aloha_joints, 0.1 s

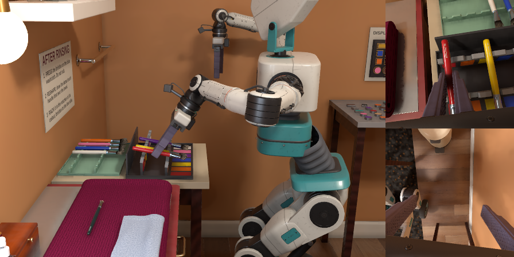R joints 0 113 23 107 -61 103 -155, 338 -414 214, 0 0 -100, 0 -100 0, 128. L joints 120 81 -115 136 -114 76 -112, 445 338 80, 54 10 -83, 17 -99 0, 13. Torso joints 203. Base. Camera 94 1713 580, 16 -95 -28, -99 -17 1
[2.093, 1.411, -2.006, 2.371, -1.994, 1.325, -1.959, 0.10, -0.004, 1.972, 0.402, 1.873, -1.058, 1.796, -2.697, 1.00, 0.203, 0.000, 0.000, 0.000]

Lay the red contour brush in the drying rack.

[2.053, 1.415, -2.025, 2.376, -2.048, 1.293, -1.939, 0.00, -0.005, 1.972, 0.402, 1.873, -1.058, 1.796, -2.697, 1.00, 0.203, 0.000, 0.000, 0.000]
